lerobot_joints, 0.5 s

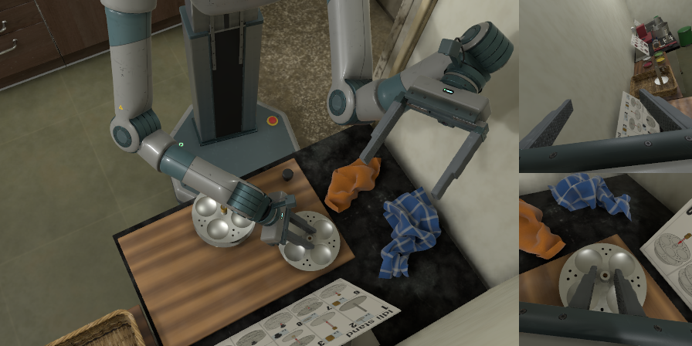R joints 24 16 -42 88 -135 57 -27, 616 28 44, 31 61 -73, 89 -46 0, 33. L joints 56 -13 19 111 42 -113 127, 706 78 600, 56 -77 -29, -81 -44 -40, 128. Torso joints 884. Camera 973 -290 1355, -40 17 -90, 31 95 4
{"right_j1.pos": 24.1, "right_j2.pos": 15.6, "right_j3.pos": -42.3, "right_j4.pos": 88.2, "right_j5.pos": -134.6, "right_j6.pos": 56.7, "right_j7.pos": -27.0, "right_grip.pos": 26, "left_j1.pos": 55.6, "left_j2.pos": -12.7, "left_j3.pos": 19.0, "left_j4.pos": 110.8, "left_j5.pos": 41.6, "left_j6.pos": -113.4, "left_j7.pos": 126.9, "left_grip.pos": 100, "t1.pos": 884.2}

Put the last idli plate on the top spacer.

{"right_j1.pos": 24.2, "right_j2.pos": 16.5, "right_j3.pos": -41.3, "right_j4.pos": 92.8, "right_j5.pos": -135.5, "right_j6.pos": 60.0, "right_j7.pos": -24.0, "right_grip.pos": 0, "left_j1.pos": 55.6, "left_j2.pos": -12.7, "left_j3.pos": 19.0, "left_j4.pos": 110.9, "left_j5.pos": 41.6, "left_j6.pos": -113.5, "left_j7.pos": 126.9, "left_grip.pos": 100, "t1.pos": 884.3}
